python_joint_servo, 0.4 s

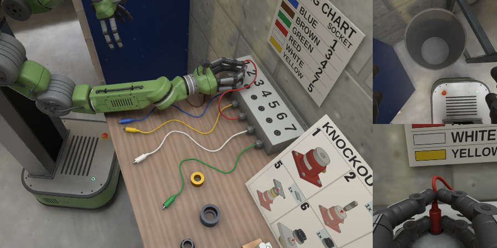R joints -5 16 7 78 76 -26 32, 755 -48 96, 90 44 2, 44 -90 -3, 0, tips 19 -6 147, 18 9 147, -18 13 146, -18 -11 146. L joints -2 -48 42 132 130 134 -141, 328 188 7, 34 -1 -94, -6 -100 -1, 126, tips 18 74 147, 18 -74 147, -18 -74 147, -18 74 147. Torso joints 711. Camera 633 -720 777, -3 56 -83, 100 8 2
right.servo_j([-0.086, 0.276, 0.115, 1.355, 1.319, -0.462, 0.557])
right.gripper.move(0.000)
right.move_thumb(0.019, -0.006, 0.147)
right.move_index(0.018, 0.009, 0.147)
right.move_middle(-0.018, 0.013, 0.146)
right.move_ring(-0.018, -0.011, 0.146)
left.servo_j([-0.038, -0.846, 0.735, 2.305, 2.276, 2.336, -2.460])
left.gripper.move(0.126)
left.move_thumb(0.018, 0.074, 0.147)
left.move_index(0.018, -0.074, 0.147)
left.move_middle(-0.018, -0.074, 0.147)
left.move_ring(-0.018, 0.074, 0.147)
torso.move(0.711)

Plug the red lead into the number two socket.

right.servo_j([-0.086, 0.271, 0.121, 1.361, 1.309, -0.464, 0.569])
right.move_thumb(0.019, 0.003, 0.140)
right.move_index(0.018, -0.008, 0.136)
right.move_middle(-0.018, -0.004, 0.137)
right.move_ring(-0.018, 0.005, 0.137)
left.servo_j([-0.039, -0.848, 0.732, 2.310, 2.278, 2.333, -2.458])
